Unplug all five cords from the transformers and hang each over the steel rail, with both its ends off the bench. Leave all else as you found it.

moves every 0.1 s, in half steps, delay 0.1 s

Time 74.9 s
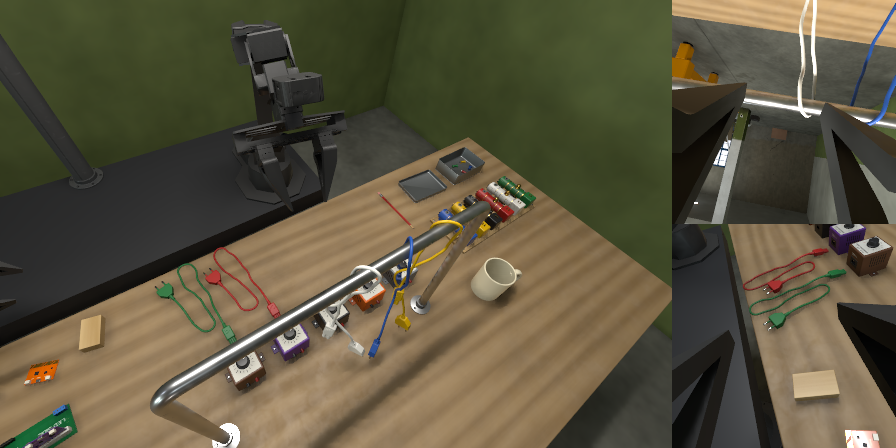C552 R375642314586540533536498407066 L498593325527570434591503541047

L426606552512484511500
L428606550512484511500
L428608548510484510500
L430608546512484508500
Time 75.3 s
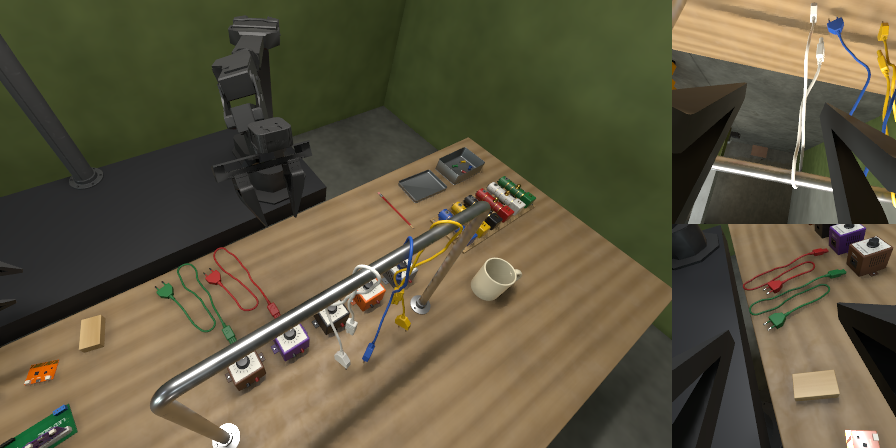C552 R375642314586540533536498407066 L489610332528577442587506549047

L428608545512486508500
L430608544512486511500
L430608544512484511500
L429608542512484511500
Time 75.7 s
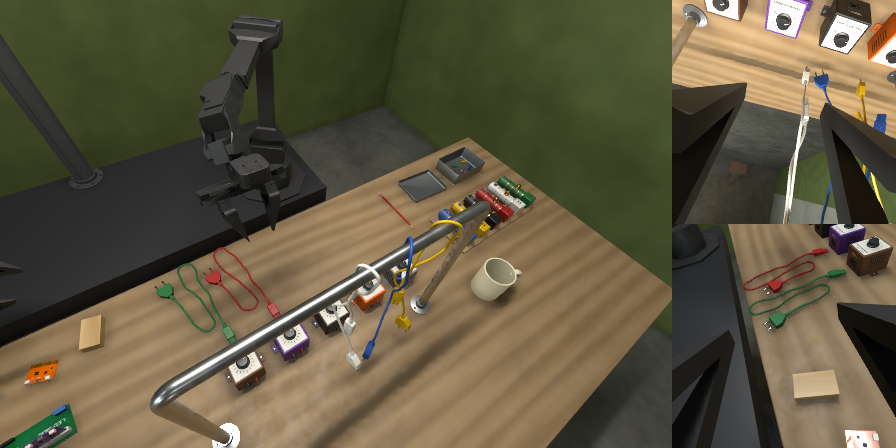C552 R375642314586540533536498407066 L478630338528583452581506558047

L427610543512484511500
L426618542513486513500
L427622540516486513500
L428622538516486513500
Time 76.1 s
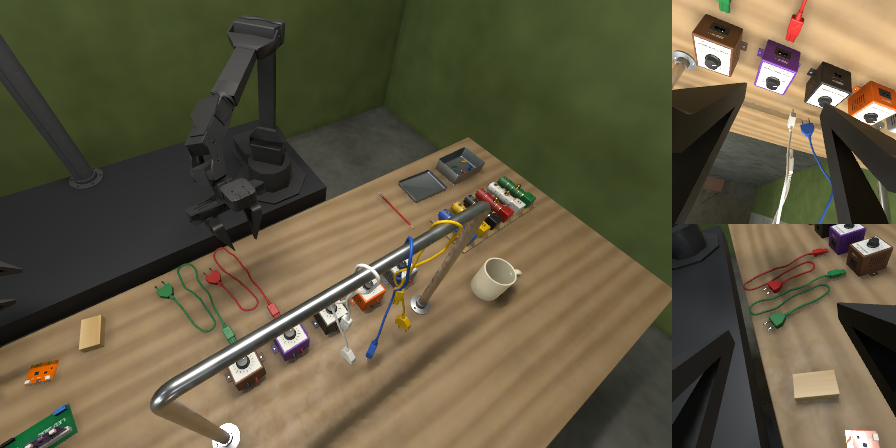C552 R375642314586540533536498407066 L465651346525589463574507567047

L426620539516484513500
L426620539516484513500
L428616538514486512500
L439598533512488511500
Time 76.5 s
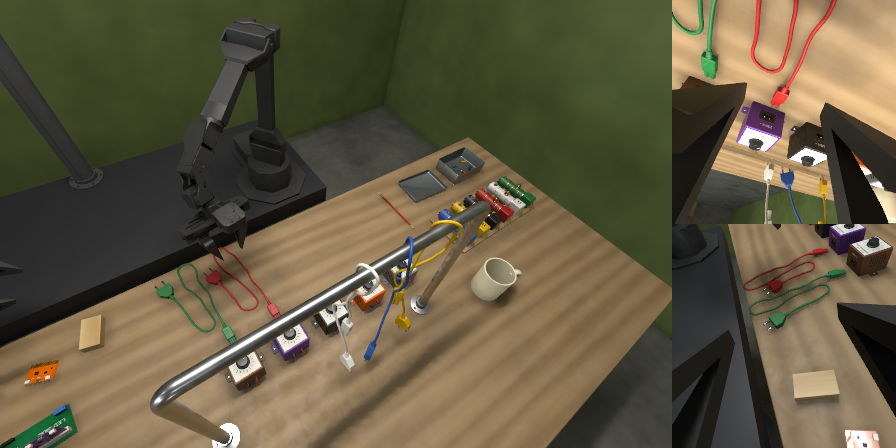C552 R375642314586540533536498407066 L456668352523593473567505574047

L452576526509492508500
L468544515505494506500
L482522507
hold
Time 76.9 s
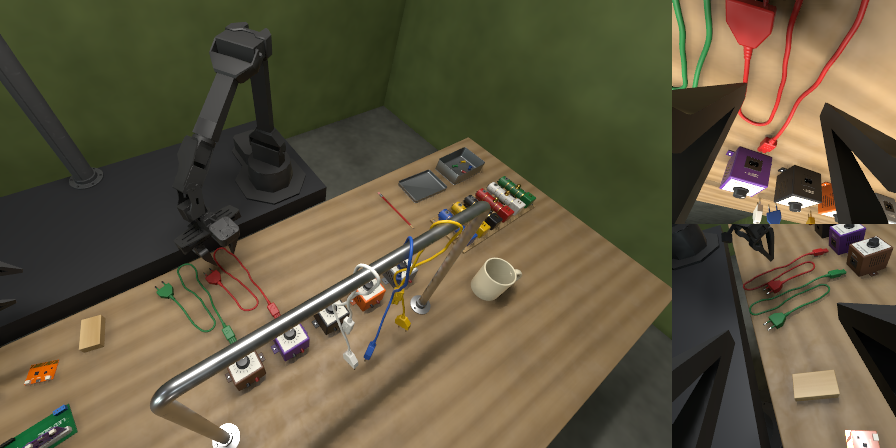C552 R375642314586540533536498407066 L449680356520596479563504578047

hold
hold
hold
hold
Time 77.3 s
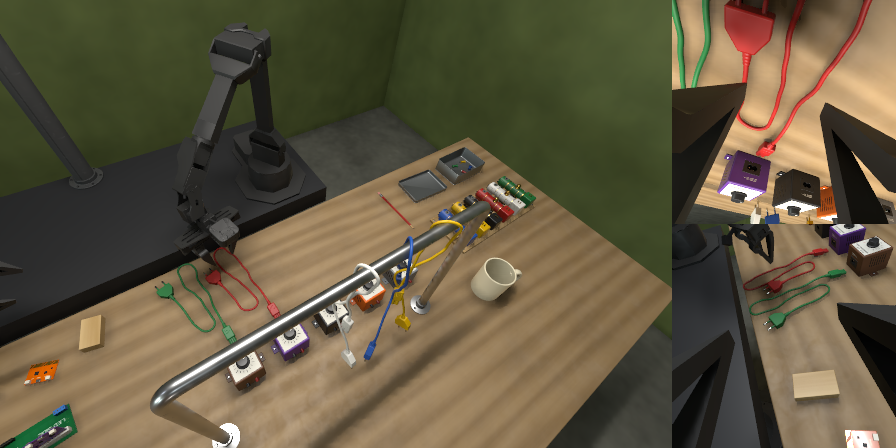C552 R375642314586540533536498407066 L449680356520596479563504578047

hold
hold
hold
L497512497498502501491
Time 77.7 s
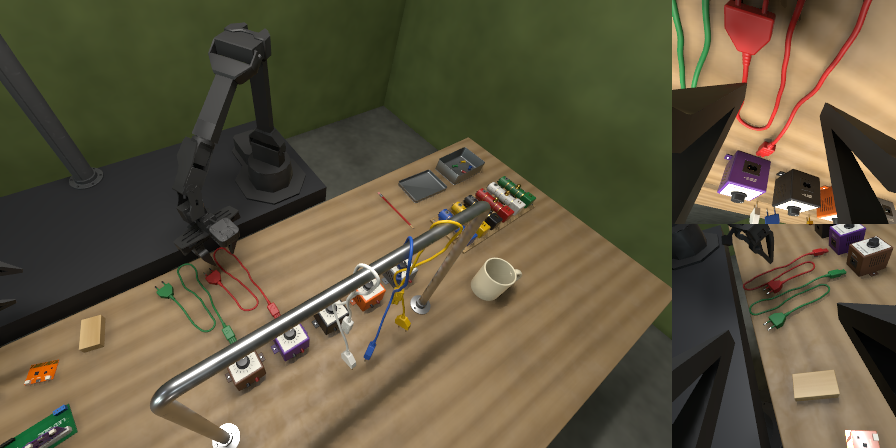C552 R375642314586540533536498407066 L449681356520596479563504578047

L500528497498502501477
L505546493
L509556492498500501495
L512556490
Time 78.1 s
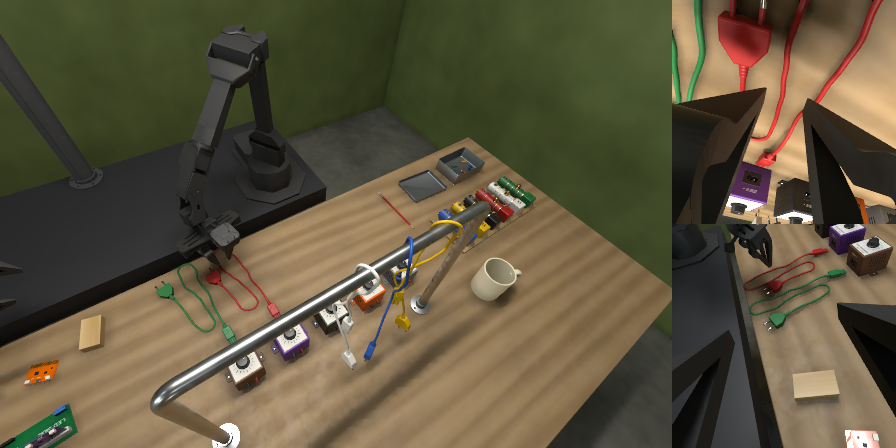C552 R375642314586540533536498407066 L449687356519596479564504577019

L512550490498498501497
L511540488
L508534488
L508522491
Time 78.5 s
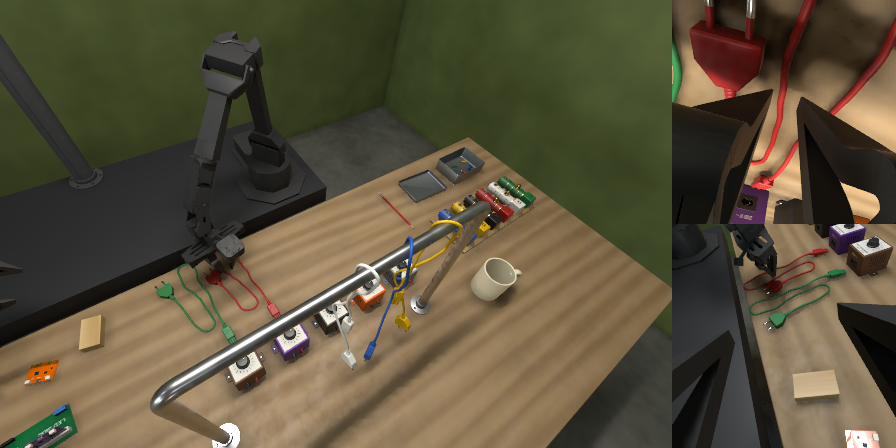C552 R375642314586540533536498407066 L450694355519596479564504577016

hold
hold
hold
L503498497498498501483
